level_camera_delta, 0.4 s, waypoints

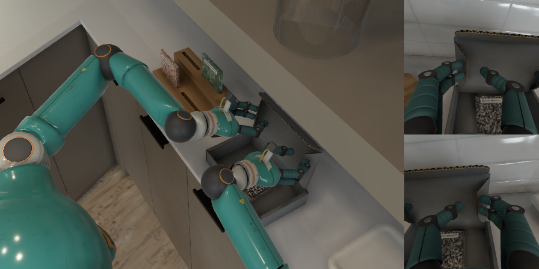R 214 854 671, 79 34 52, 54 2 -84, 27, tips 0 -24 145, 12 22 146, -12 19 145. L 135 856 805, 80 38 47, 51 -3 -86, 29, tips 0 24 145, 12 -23 147, -12 -20 146. Base. Camera 1002, 0 75 66, 100 0 0

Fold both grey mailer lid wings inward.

R505499468496484500501t500500501i500497500m500504501 L474498518502516504498t500500500i500507498m500498500 B500500500
